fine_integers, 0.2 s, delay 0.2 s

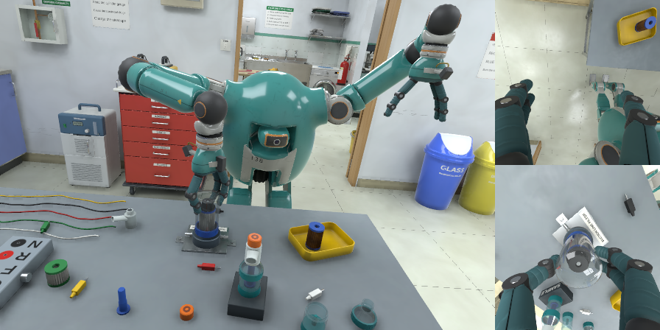R 551 -194 115, 1 0 -100, -80 60 -1, 48, tips 0 -32 145, 12 32 146, -12 33 146. L 376 356 338, 0 0 -100, 0 -100 0, 126, tips 0 75 145, 12 -74 147, -12 -74 147. Base. Camera 1200 -143 500, -92 5 -39, 2 100 8
55064,-19358,11480,-13992,28088,-81,4764,0,-3211,14462,1151,3225,14590,-1151,3301,14605,37579,35642,33762,31412,19,29,12610,0,7515,14544,1151,-7407,14654,-1152,-7407,14654,0,0,0

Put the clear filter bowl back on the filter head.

55012,-19376,11349,222,31341,-39,3281,0,1018,12364,1152,-306,13318,-1151,-423,13246,37582,35673,33699,31408,26,11,12610,0,7514,14544,1152,-7407,14654,-1152,-7407,14654,8,3,2
